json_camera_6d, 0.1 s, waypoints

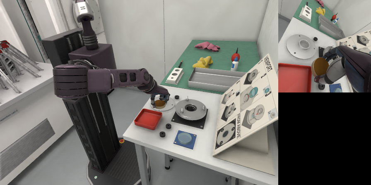R 96 49 772, 11 83 54, 84 -37 40, 50, tips 13 9 105, 20 71 105, 6 71 105, -9 35 47, -18 35 43. Base. Camera 1432, -10 -83 -54
{"arm": {"position": [0.096, 0.049, 0.772], "rotation": [-0.533, -0.410, 0.740, 0.839, -0.370, 0.400], "gripper": 0.050, "thumb": [0.013, 0.009, 0.105], "index": [0.020, 0.071, 0.105], "middle": [0.006, 0.071, 0.105], "ring": [-0.009, 0.035, 0.047], "little": [-0.018, 0.035, 0.043]}, "base": [0.000, 0.000, 0.000]}

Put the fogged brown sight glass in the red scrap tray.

{"arm": {"position": [0.041, 0.078, 0.787], "rotation": [-0.727, -0.307, 0.614, 0.678, -0.459, 0.574], "gripper": 0.035, "thumb": [0.014, 0.027, 0.102], "index": [0.019, 0.062, 0.105], "middle": [0.006, 0.061, 0.103], "ring": [-0.009, 0.035, 0.047], "little": [-0.018, 0.035, 0.043]}, "base": [0.000, 0.000, 0.000]}
